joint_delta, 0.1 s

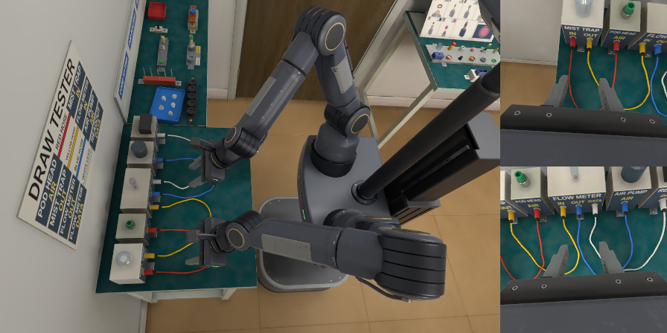R joints -25 36 7 103 111 -37 78, 537 -23 161, 56 1 -83, 2 -100 0, 48. L joints -3 23 5 112 116 -25 55, 536 195 161, 56 0 -83, -1 -100 -1, 48. Torso joints 494. Base. Camera 496 371 986, -14 -45 -88, -99 5 13

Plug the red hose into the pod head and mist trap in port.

done
